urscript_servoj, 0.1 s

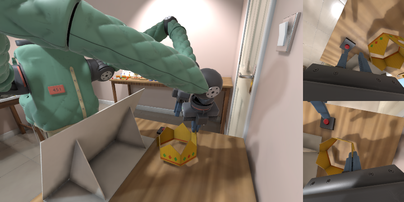R joints 114 -2 -124 78 -34 58 101, 748 276 130, -25 26 -93, 72 70 0, 1. L joints -37 127 24 120 124 -62 80, 609 349 132, -18 -17 -97, 68 -73 0, 31. Torso joints 528. Base. Camera 969 -152 423, -69 64 -35, 70 72 -6
servoj([1.9894, -0.0425, -2.1567, 1.3675, -0.5922, 1.0164, 1.7574]) # right
rq_move(252) # right
servoj([-0.6431, 2.2176, 0.4184, 2.1011, 2.1579, -1.0785, 1.4013]) # left
rq_move(182) # left
set_torso([0.528])
set_base([0.000, 0.000, 0.0000])

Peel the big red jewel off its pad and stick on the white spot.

servoj([1.9688, -0.0265, -2.1288, 1.3515, -0.6194, 1.1039, 1.6079]) # right
rq_move(254) # right
servoj([-0.6532, 2.2058, 0.4197, 2.1008, 2.1735, -1.0896, 1.3801]) # left
rq_move(176) # left
